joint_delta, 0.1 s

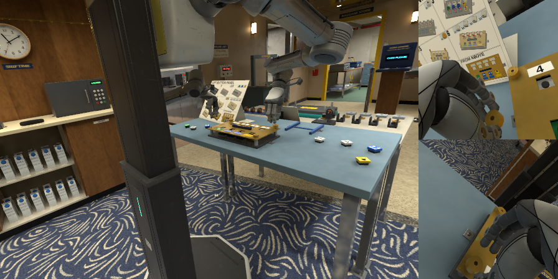R joints 56 31 -70 91 96 -100 -116, 501 -115 944, 0 0 -100, -100 -10 0, 36, tips 14 25 134, 26 77 135, 7 77 135, -11 44 71. L joints -5 32 -50 134 -19 -94 71, 388 206 955, 0 -1 -100, -94 -33 0, 15, tips 16 -35 134, 27 -68 136, 6 -64 135, -11 -45 62. Torso joints 918. Base. Camera -352 -622 1196, 61 72 -33, 74 -66 -9

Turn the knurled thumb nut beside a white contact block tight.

R501498499500499499499501t500500500i500500501m500500500r500500500 L449373481464352396564485t502480493i497514496m500507497r500499499 B500500500
